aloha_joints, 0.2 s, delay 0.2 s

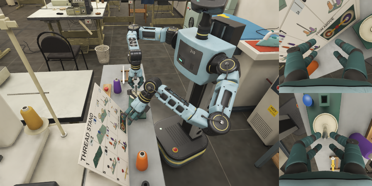R joints 89 48 -94 122 87 -86 98, 389 -139 97, -1 0 -100, 91 -42 -1, 20, tips 18 -18 131, 19 18 131, -19 18 131, -19 -18 131. L joints 55 40 -52 111 48 -90 83, 542 141 131, 47 -10 -88, -79 -49 -37, 46, tips 19 31 131, 19 -31 131, -19 -31 131, -19 31 131. Torso joints 618. Base. Camera 725 631 754, -32 -68 -66, -91 42 1
[0.951, 0.693, -0.915, 1.940, 0.838, -1.573, 1.449, 0.41, 0.019, 0.031, 0.131, 0.019, -0.031, 0.131, -0.019, -0.031, 0.131, -0.019, 0.031, 0.131, 1.553, 0.843, -1.644, 2.121, 1.518, -1.503, 1.711, 0.18, 0.018, -0.018, 0.131, 0.019, 0.018, 0.131, -0.019, 0.018, 0.131, -0.019, -0.018, 0.131, 0.618, 0.000, 0.000, 0.000]

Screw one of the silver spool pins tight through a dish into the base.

[0.950, 0.694, -0.916, 1.940, 0.837, -1.572, 1.449, 0.41, 0.019, 0.031, 0.131, 0.019, -0.031, 0.131, -0.019, -0.031, 0.131, -0.019, 0.031, 0.131, 1.548, 0.813, -1.638, 2.047, 1.522, -1.500, 0.638, 0.18, 0.018, -0.018, 0.131, 0.019, 0.019, 0.131, -0.019, 0.018, 0.131, -0.019, -0.017, 0.131, 0.618, 0.000, 0.000, 0.000]
